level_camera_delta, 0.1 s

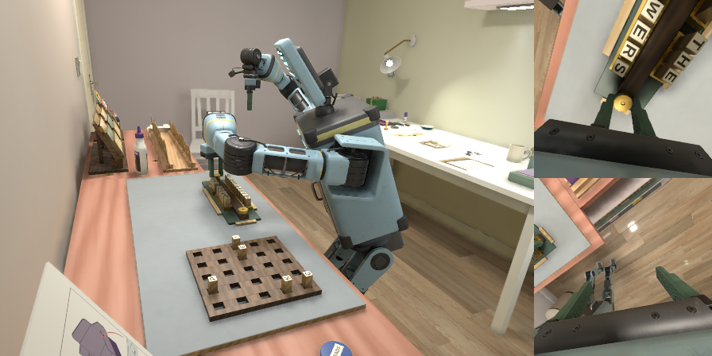R -67 252 1616, 0 100 0, -3 0 100, 110. L -176 471 1301, 0 100 0, -78 0 -62, 30. Base. Camera 1509, 2 35 94, 100 -4 0

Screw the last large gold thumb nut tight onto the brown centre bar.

R500500500 L501502501500511500515 B500500500
